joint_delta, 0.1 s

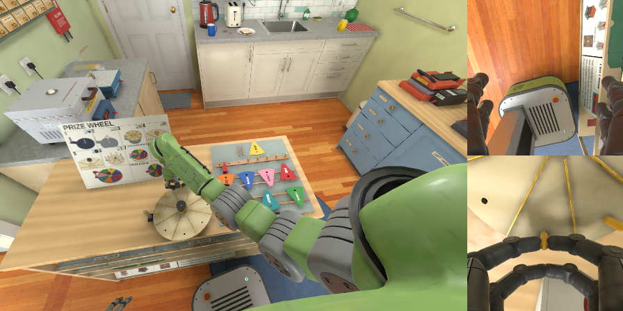R joints -29 24 32 43 139 122 74, 551 84 902, 0 0 -100, -5 100 0, 3, tips 18 -10 130, 18 9 130, -18 5 131, -18 -6 131. L joints 69 -16 -5 102 151 96 -115, 164 427 685, 0 0 -100, 95 -30 0, 126, tips 18 74 147, 18 -74 147, -18 -74 147, -18 74 147. Torso joints 770. Base. Head -20 52. Camera 102 10 1613, 58 -23 -79, -34 -94 2

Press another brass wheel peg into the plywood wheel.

R501503486499510483509497t501510493i498483488m500483487r500517487 L498501500499499501501500
